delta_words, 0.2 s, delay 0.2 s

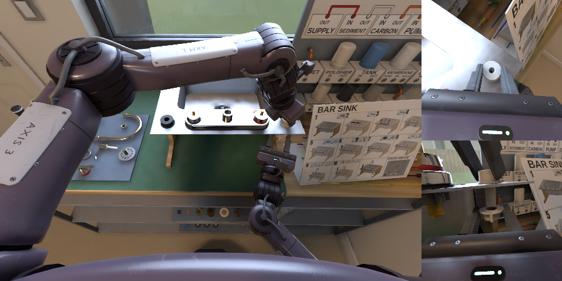R 234 475 381, 34 -17 92, 94 -2 -35, 41. L 234 406 387, 46 85 26, 50 -1 -87, 30. Base. Head 0 53. Camera 646, 0 80 60, 100 0 0

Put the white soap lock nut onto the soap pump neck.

R right 3 up 10 away 8 tipaway 0 close 10 L down 1 tipaway 0 close 30 B500500500
